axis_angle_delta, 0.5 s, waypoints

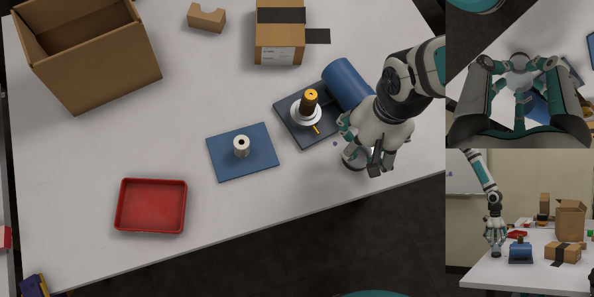R 567 -54 83, 0 0 -100, 99 -11 0, 50, tips 0 -31 146, 29 -10 145, 19 27 146, -21 28 146, -32 -11 146. Camera 386 280 791, 38 -10 -92, -39 -92 -6

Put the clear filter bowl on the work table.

position: 0.0 0.0 -0.6; rotation: 0.03 0.25 0.97 0.1; gripper: 3.6; thumb: 0.0 0.5 -0.2; index: -0.5 0.2 -0.2; middle: -0.4 -0.5 -0.2; ring: 0.4 -0.7 -0.3; little: 0.7 0.4 -0.3
